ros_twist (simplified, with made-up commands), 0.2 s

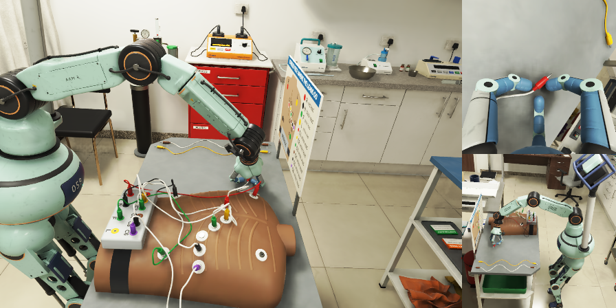R 653 65 12, 10 49 -86, 94 23 24, 25, tips 0 -21 133, 18 10 133, -18 10 132. Base. Camera 538 -828 631, 5 86 -50, 100 -2 6

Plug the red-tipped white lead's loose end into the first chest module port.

twist: {linear: {x: 0.000, y: 0.002, z: -0.024}, angular: {x: 0.00, y: 0.00, z: 0.00}}
gripper: {position: 0.025}
thumb: {thumb_x: 0.000, thumb_y: 0.000, thumb_z: 0.000}
index: {index_x: 0.000, index_y: 0.000, index_z: 0.000}
middle: {middle_x: 0.000, middle_y: 0.000, middle_z: 0.000}
cmd_vel: {linear: {x: 0.000, y: 0.000}, angular: {z: 0.00}}
